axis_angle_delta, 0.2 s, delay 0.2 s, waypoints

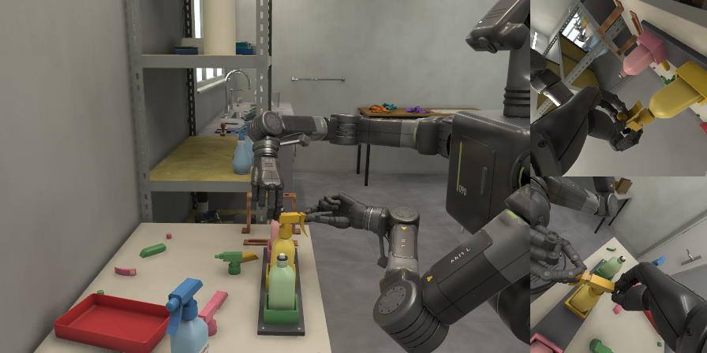R 482 -155 196, 5 1 -100, -15 99 0, 0, tips 16 44 124, 23 54 125, 6 51 125, -10 41 61, -22 40 55. L 391 -167 188, 98 18 6, -18 98 0, 0, tips 16 -39 123, 29 -58 125, 6 -49 123, -10 -43 56, -22 -42 51. Base. Camera 481 855 564, 2 -97 -26, -100 -2 0

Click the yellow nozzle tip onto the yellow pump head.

right position: -0.3 0.0 -0.1; rotation: -0.31 0.66 0.69 0.8; gripper: 0.0; thumb: 0.0 0.3 -0.2; index: 0.0 -0.2 -0.1; middle: 0.0 -0.3 -0.1; ring: 0.0 0.0 0.0; little: 0.0 0.0 0.0
left position: 0.6 0.6 -0.2; rotation: 0.10 -0.25 -0.96 6.9; gripper: 0.0; thumb: 0.3 -2.1 -0.9; index: -0.7 1.3 -0.5; middle: -0.1 0.7 -0.4; ring: 0.0 0.0 0.0; little: 0.1 0.0 0.1
base: 0.0 0.0 0.0
